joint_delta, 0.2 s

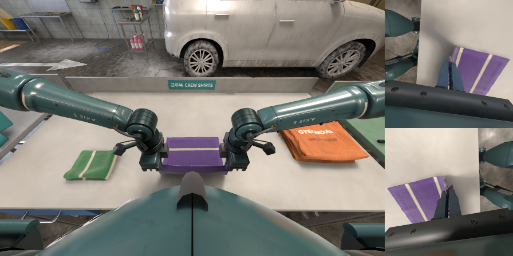R joints 97 39 -115 127 -97 70 -2, 327 -128 953, -2 0 -100, -100 0 2, 4. L joints 102 35 -120 126 -95 66 1, 326 118 953, -1 0 -100, 100 1 -1, 4. Torso joints 467. Base. Head 0 48. Camera 108 0 1394, 67 0 -74, 0 -100 0

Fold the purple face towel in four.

R488490510433559505428496 L485494511430568508417496 B500500500 E499500
